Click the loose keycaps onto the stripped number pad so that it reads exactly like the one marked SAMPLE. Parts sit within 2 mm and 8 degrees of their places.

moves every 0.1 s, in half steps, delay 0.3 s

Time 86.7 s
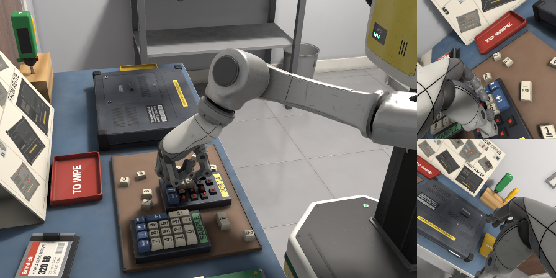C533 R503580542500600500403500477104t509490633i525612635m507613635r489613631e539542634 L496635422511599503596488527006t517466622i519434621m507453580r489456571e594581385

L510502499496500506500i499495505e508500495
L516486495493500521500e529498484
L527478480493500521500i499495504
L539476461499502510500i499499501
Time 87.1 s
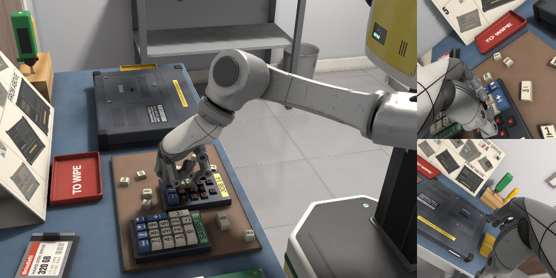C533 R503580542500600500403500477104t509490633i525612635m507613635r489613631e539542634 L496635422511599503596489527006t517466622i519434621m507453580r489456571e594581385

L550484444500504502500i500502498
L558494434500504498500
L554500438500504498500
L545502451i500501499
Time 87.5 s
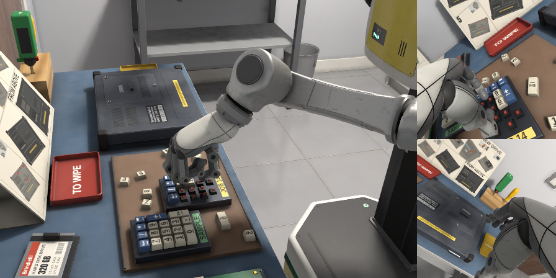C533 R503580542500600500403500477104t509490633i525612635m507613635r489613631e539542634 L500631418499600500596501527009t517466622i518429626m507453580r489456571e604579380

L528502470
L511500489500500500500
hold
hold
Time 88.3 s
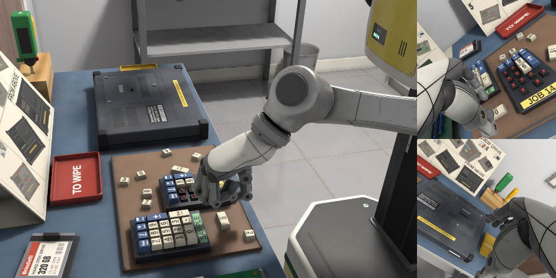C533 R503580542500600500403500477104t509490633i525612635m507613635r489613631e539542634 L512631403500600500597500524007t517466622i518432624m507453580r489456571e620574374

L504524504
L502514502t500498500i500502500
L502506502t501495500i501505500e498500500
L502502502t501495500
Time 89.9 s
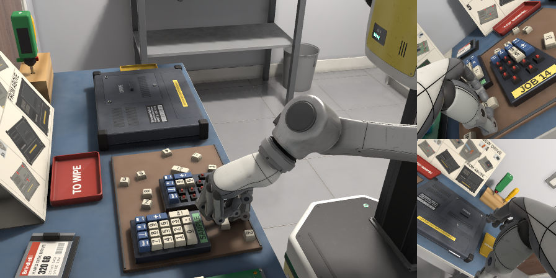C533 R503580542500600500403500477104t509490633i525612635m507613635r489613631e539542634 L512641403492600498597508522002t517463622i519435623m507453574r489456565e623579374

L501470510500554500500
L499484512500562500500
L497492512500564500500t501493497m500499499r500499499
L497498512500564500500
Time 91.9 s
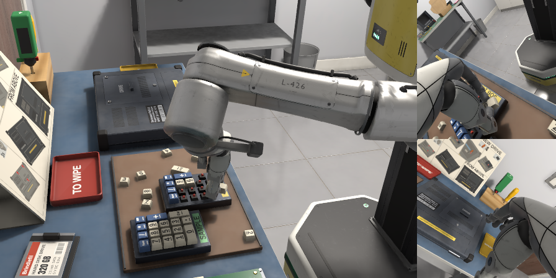C533 R503580542500600500403500477104t509490633i525612635m507613635r489613631e539542634 L509631414499600501473501404003t517463622i519435624m507452568r489454560e586578390

L499498514496564498500e447462550
Re498502500 L499498512498564498500e451460550
L501498512498562498500e457462547
L501506510496552500500e467470538
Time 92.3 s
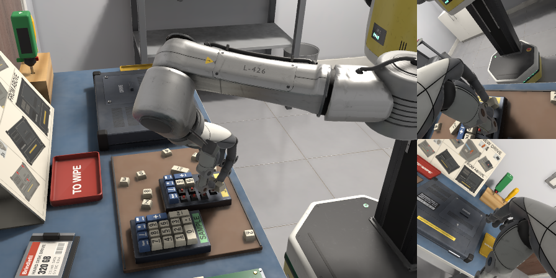C533 R503580542500600500403500477104t509490633i525612635m507613635r489613631e539542634 L509631416499600501431500427003t517463622i519435624m507452568r489454560e575574399

L500512506498540500500e472478534
L502510502498522500500e480488523
L502500500498508500500
hold
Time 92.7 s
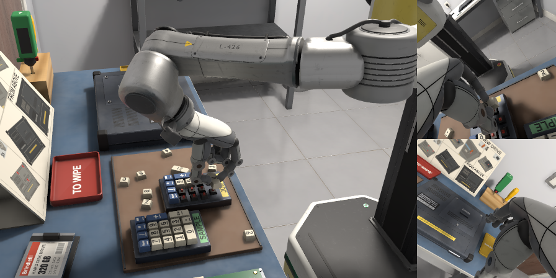C533 R503580542500600500403500477104t509490633i525612635m507613635r489613631e539542634 L508632419500600501407500464003t517463622i519435624m507452568r489454560e567565407

hold
L502504500
L500510500
L502510500
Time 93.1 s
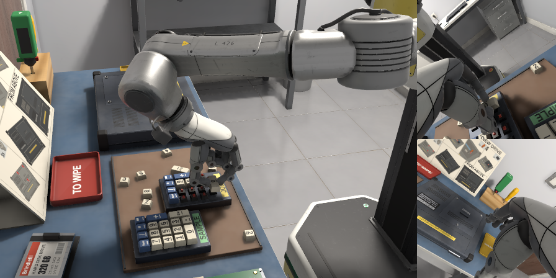C533 R503580542500600500403500477104t509490633i525612635m507613635r489613631e539542634 L508633419500600500403500474003t517463622i519435624m507452568r489454560e566563409

L502508500t500494498i500504498
L502506500t500498499i500502499
Lt500501500i500499500
hold
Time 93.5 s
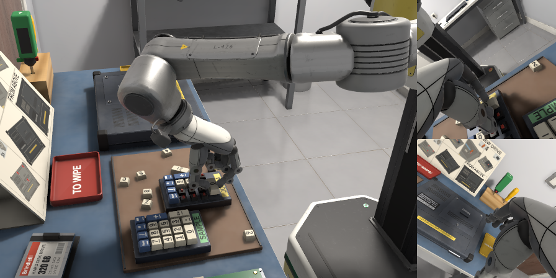C533 R503580542500600500403500477104t509490633i525612635m507613635r489613631e539542634 L508635419500600500403500474003t517463622i519435624m507452568r489454560e565564409

Lt500502500i500499500
Li500499500
L504496500t500502500i500498500
L504486500498500504500t500502500i500498500
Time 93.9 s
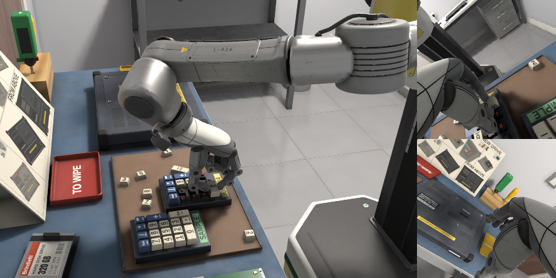C533 R503580542500600500403500477104t509490633i525612635m507613635r489613631e539542634 L508636419500600500403500474004t517463622i518434624m507452568r489454560e565565409

L502478502499500508500i500499500m500501503r500501503
L492480505497500514500m500500506r500502506
L484490507495500520500m500500506r500503507
L488496507497500514500m500500507r500502507
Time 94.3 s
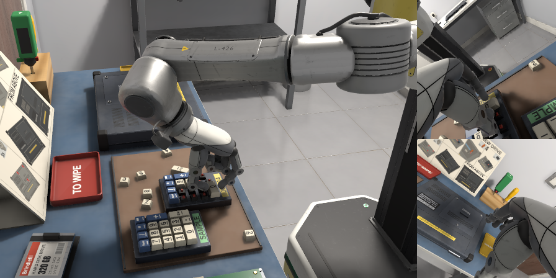C533 R503580542500600500403500477104t509490633i525612635m507613635r489613631e539542634 L508635419499600499403499474007t517465622i518432624m507452568r489454560e566564408

L498496502498500506500m500500506r500501505
Lm500501504
Lm500500502r500500502
Lm500500501
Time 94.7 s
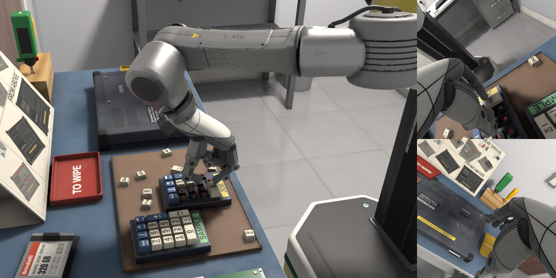C533 R503580542500600500403500477104t509490633i525612635m507613635r489613631e539542634 L505632420488599497404488474008t517466622i518432624m507453575r489457568e568562406

hold
L502508500
L502522500
L502524500
L500516500
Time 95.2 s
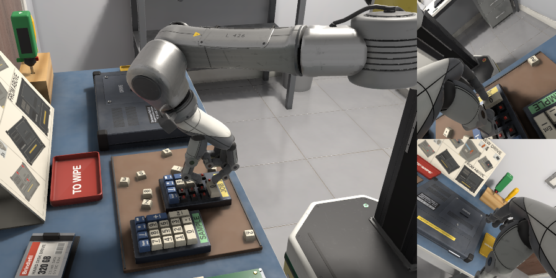C533 R503580542500600500403500477104t509490633i525612635m507613635r489613631e539542634 L505632420487599496404487474007t517466622i518432624m507453580r489457571e569561405

L500514498i499498503
Li499497504
hold
L498504496504498494500i498496505
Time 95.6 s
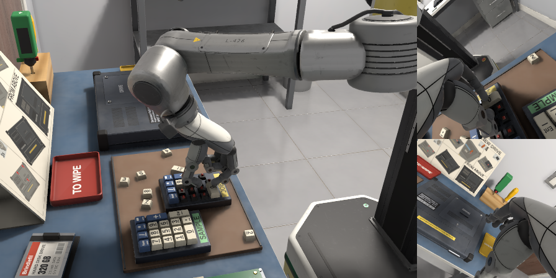C533 R503580543500600500403500477104t509490633i525612635m507613635r489613631e539542634 L505635420487599496404487474006t517466622i519434621m507453580r489457571e568563406

L498488494507494479500e463508545
L503480490506484477500i498495504
L515476483503470488500
L524480472502456498500i500501498
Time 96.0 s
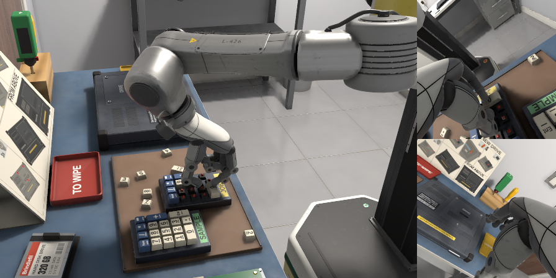C533 R503580543500600500403500477104t509490633i525612635m507613635r489613631e539542634 L505634419492600498404491473007t517466622i518433624m507453580r489457571e567564407

L532488466500446502500
L532496464500440502500i501502498e541496451
L528500464500440500500e543492457
L528500464502440500500e551494454
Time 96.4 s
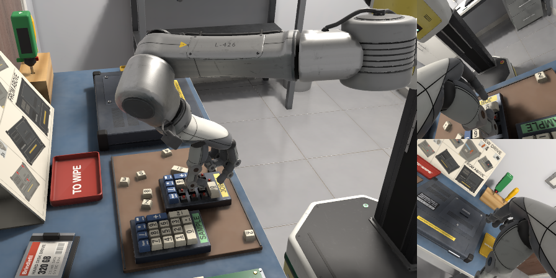C533 R503580542500600500403500477104t509490633i525612635m507613635r489613631e539542634 L508631415500600500414500449008t517466622i518430625m507453580r489457571e567563408

L530498464502438500500e557494452
L532496464502438502500e561490452
L532498464500440502500
L530498464500440500500
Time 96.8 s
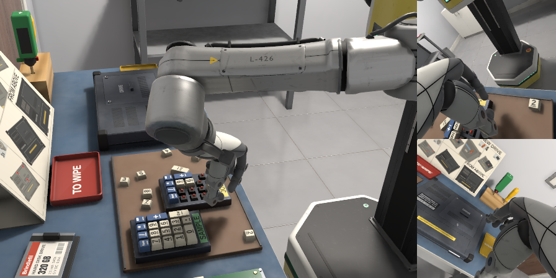C533 R503580542500600500403500477104t509490633i525612635m507613635r489613631e539542634 L514631407500600499445500416008t517466622i518431624m507453580r489457571e578561396

L528498464502440500500
L526498468502444502500e562484470
L522502474500454502500
L517502485500470502500
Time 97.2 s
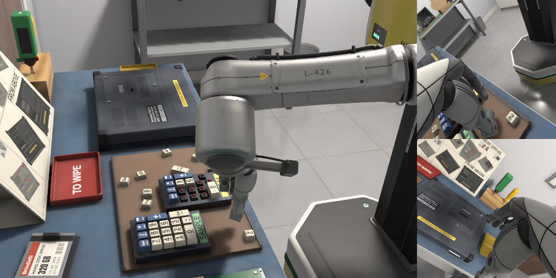C533 R503580542500600500403500477104t509490633i525612635m507613635r489613631e539542634 L520631399501600499488499401008t517466622i518431624m507453580r489457571e593558386

L508500493500486502500
hold
hold
L502498504
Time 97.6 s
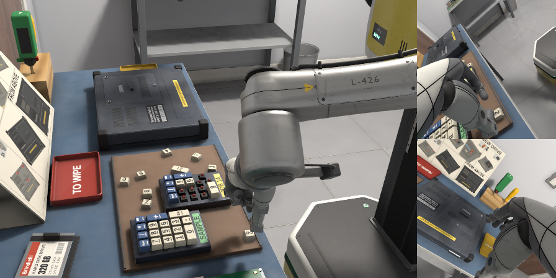C533 R503580542500600500403500477104t509490633i525612635m507613635r489613631e539542634 L524631394500600500517500401008t517466622i518431624m507453580r489457571e605555381

L502508504498502500500
L502526502494502498500
L500538502492502499500
L500536502492500499500
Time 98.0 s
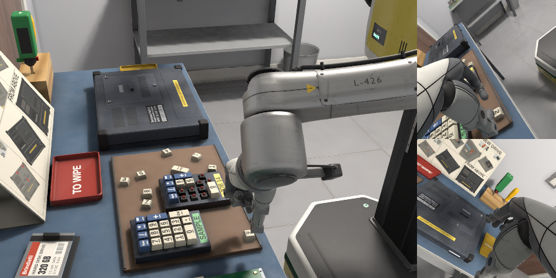C533 R503580542500600500403500477104t509490633i525612635m507613635r489613631e539542634 L523631394500600500517500402008t517466622i518431624m507453580r489457571e606554380

L502526504492500499500
L502514504
L502506502t501496500i500504500
L502504502t501495500i500506500
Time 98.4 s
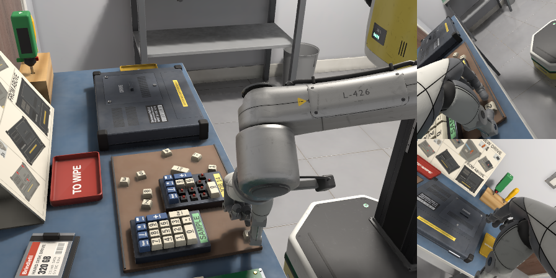C533 R503580542500600500403500477104t509490633i525612635m507613635r489613631e539542634 L523639394501600494517494402008t517466622i518431624m507453580r489457571e604557381

Lt501495500
Lt500499499i500501499
Lt501496498i501504498m500500499r500499499
Lt500493497i501507496m500500496r500500497
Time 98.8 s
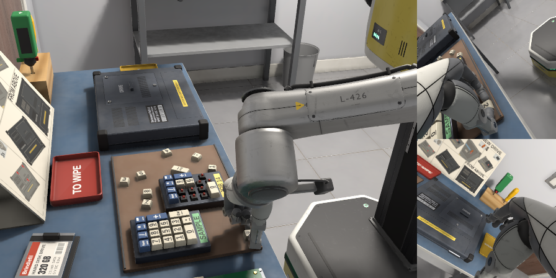C533 R503580542500600500403500477104t509490633i525612635m507613635r489613631e539542634 L523641394501600493516493402003t517464623i518435624m507453580r489457571e604558381

Lt500493498r500500497
Lt501493498m500500497r500500497
Lt500493498i501506498m500500497r500500497
L502494500504500502500t500493498m500500497r500500497
L502484500512500503500t500493498m500500497r500500497
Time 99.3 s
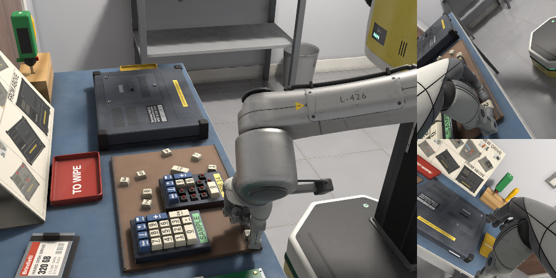C533 R503580542500600500403500477104t509490633i525612635m507613635r489613631e539542634 L523641394501600493516493402003t517463622i519436623m507453576r489457569e604558381

L500472500512496503500t500493498m500500497r500499497
L498460504506488502500e504484500
L497456510502472500500t500494498m500500497r500499497e518468499
L491462517500452500500
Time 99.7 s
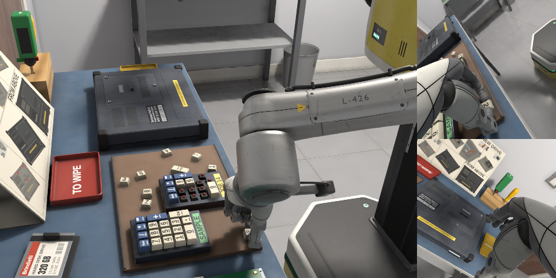C533 R503580542500600500403500477104t509490633i525612635m507613635r489613631e539542634 L523640394500600497516497401002t517463622i519435624m507453573r489457565e604558380

L489476519500438500500
L487490519500434500500t500493498m500499498r500499499
L487498519500434502500
L487498521498434502500e522464502
